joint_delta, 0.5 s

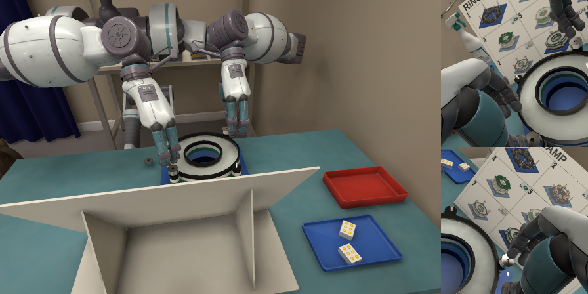R joints 130 11 -84 98 -117 82 -113, 722 227 128, -1 -1 -100, 94 35 -2, 37, tips 21 29 153, 34 87 154, 9 87 154. L joints 69 81 -17 132 65 -86 53, 603 403 122, 1 1 -100, -98 -18 -2, 38, tips 21 -29 153, 34 -87 155, 9 -88 154. Torso joints 306. Base. Camera 1206 333 482, -81 5 -59, 7 100 -2

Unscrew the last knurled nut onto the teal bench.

R493485499456495462452499t500499500i500499500m500500500 L494525506529529510518501t500500500i500500500m500501499 B500500500
